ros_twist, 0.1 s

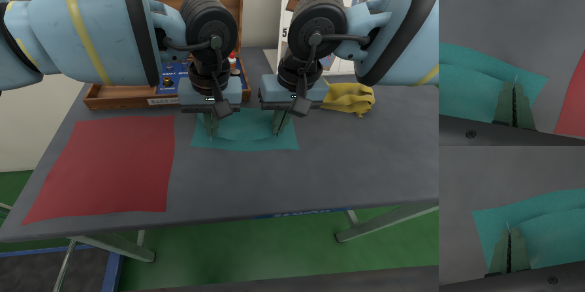R 510 -159 41, 1 0 -100, 4 100 0, 2. L 513 -8 40, 0 0 -100, 5 100 0, 2. Base. Head -4 53. Camera 231 -5 354, 60 -4 -80, -7 -100 0

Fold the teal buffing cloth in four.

right_twist: {linear: {x: -0.006, y: -0.007, z: -0.005}, angular: {x: 0.00, y: 0.00, z: 0.00}}
right_gripper: {position: 0.003}
left_twist: {linear: {x: -0.006, y: -0.005, z: 0.002}, angular: {x: 0.00, y: 0.00, z: 0.00}}
left_gripper: {position: 0.002}
cmd_vel: {linear: {x: 0.000, y: 0.000}, angular: {z: 0.00}}
head: {pan: 0.00, tilt: 0.00}
